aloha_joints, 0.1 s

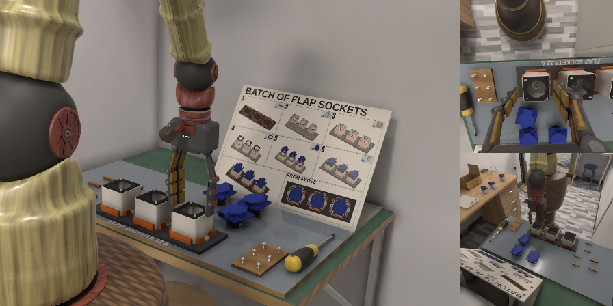R joints -16 16 38 95 0 31 16, 531 145 95, 0 0 -100, 0 100 0, 76. Torso joints 279. Camera -309 -507 559, 79 53 -31, 57 -82 5
[-0.283, 0.273, 0.660, 1.657, -0.007, 0.548, 0.285, 0.58, 0.279]

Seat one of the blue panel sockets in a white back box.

[-0.284, 0.273, 0.640, 1.640, -0.008, 0.585, 0.287, 0.60, 0.279]
